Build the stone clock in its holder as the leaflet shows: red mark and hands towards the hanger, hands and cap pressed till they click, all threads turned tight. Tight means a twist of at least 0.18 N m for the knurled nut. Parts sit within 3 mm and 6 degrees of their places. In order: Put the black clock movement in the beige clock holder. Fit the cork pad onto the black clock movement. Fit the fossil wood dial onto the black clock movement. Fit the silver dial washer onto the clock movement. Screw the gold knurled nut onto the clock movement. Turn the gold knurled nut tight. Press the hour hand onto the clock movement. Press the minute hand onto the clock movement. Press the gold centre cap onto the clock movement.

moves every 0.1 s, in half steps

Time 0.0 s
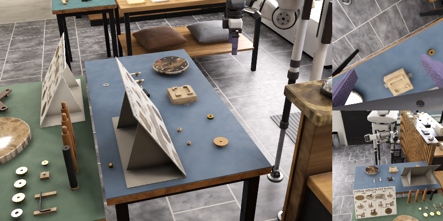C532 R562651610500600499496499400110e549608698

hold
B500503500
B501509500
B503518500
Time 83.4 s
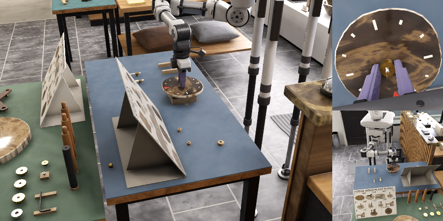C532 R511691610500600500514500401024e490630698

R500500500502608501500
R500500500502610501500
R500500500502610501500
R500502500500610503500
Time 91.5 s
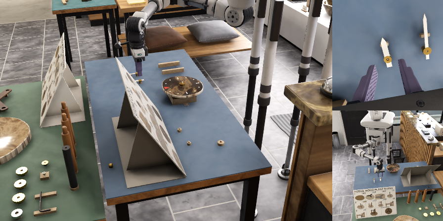C532 R462696647500600500476500597037e503627727

R500546500
R500534500
R500524500
R500514500
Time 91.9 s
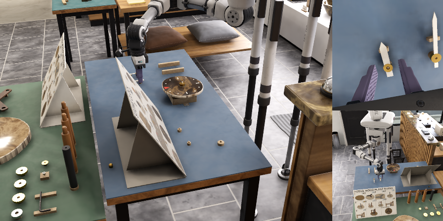C532 R462703647500600500476500597037e502631727

hold
hold
R500498500500500500463
hold
hold
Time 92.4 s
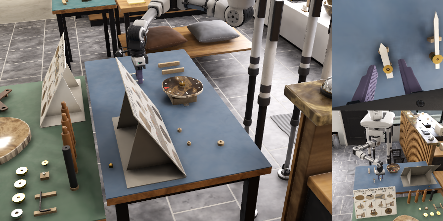C532 R462704647500600500476500597034e502631727

hold
hold
hold
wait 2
R500490500
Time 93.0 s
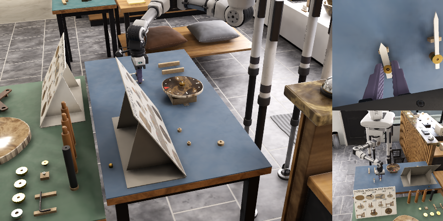C532 R462704647500600500476500597015e502631727

R500474500
R504448498
R512428492
R535418472
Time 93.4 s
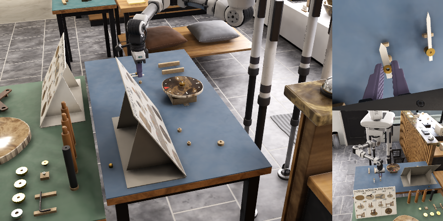C532 R463695646499600500476500597015e503626727

R561424452501498498500
R584442436
R594462429
R601474424e479482453
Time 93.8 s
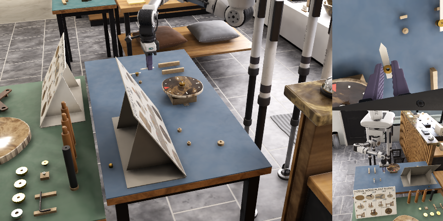C532 R475684637500600500475500597015e501618722

R599476423
R599478423
R599482423
R596490428
